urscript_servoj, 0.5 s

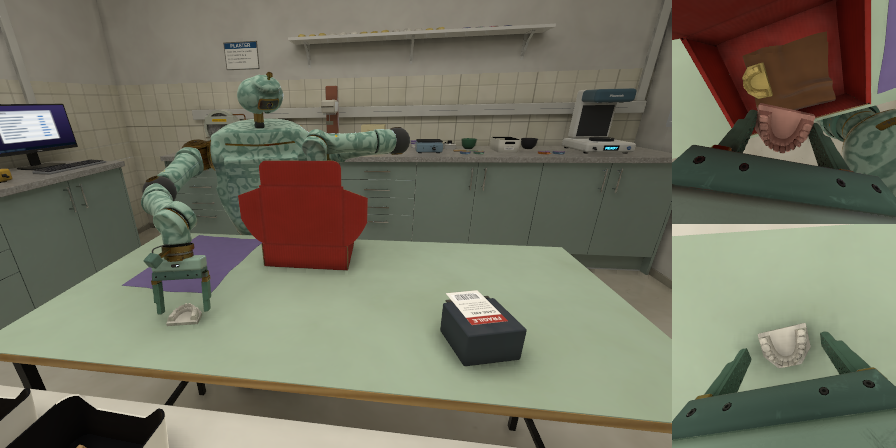R joints 89 13 -75 47 92 -93 64, 711 -156 33, 26 0 -97, -5 -100 -1, 97. L joints 116 54 -93 136 137 -109 72, 365 197 153, 0 0 -100, -71 -71 0, 71. Torso joints 247. Base. Camera 1409 140 487, -93 10 -35, 12 99 -2
servoj([1.5538, 0.2254, -1.3103, 0.8123, 1.6090, -1.6172, 1.1095]) # right
rq_move(29) # right
servoj([2.0327, 0.9478, -1.6236, 2.3740, 2.3976, -1.9075, 1.2481]) # left
rq_move(89) # left
set_torso([0.247])
set_base([0.000, 0.000, 0.0000])

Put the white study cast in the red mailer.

servoj([1.5279, 0.1770, -1.3075, 0.7026, 1.5649, -1.5412, 1.0278]) # right
servoj([2.0320, 0.9456, -1.6239, 2.3695, 2.3985, -1.9082, 1.2460]) # left
rq_move(103) # left
